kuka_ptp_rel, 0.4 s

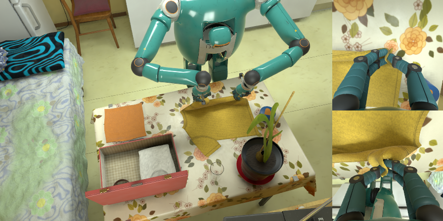R joints 64 51 -60 109 -92 94 -19, 356 -145 113, -24 5 -97, -6 -100 -4, 0, tips 0 -13 144, 12 -1 145, -12 0 145. L joints 67 38 -69 99 83 -91 -19, 355 82 59, -26 1 -97, 3 100 0, 0, tips 0 7 145, 12 -8 147, -12 -6 146. Torso joints 485. Base. Camera 1165 -416 1290, -55 6 -84, 18 98 -5

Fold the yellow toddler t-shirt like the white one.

R: PTP_REL {A1 0.71, A2 -1.96, A3 -0.21, A4 -6.53, A5 2.46, A6 1.13, A7 -6.09}
L: PTP_REL {A1 0.48, A2 -1.90, A3 0.26, A4 -5.80, A5 3.79, A6 -2.08, A7 -4.18}
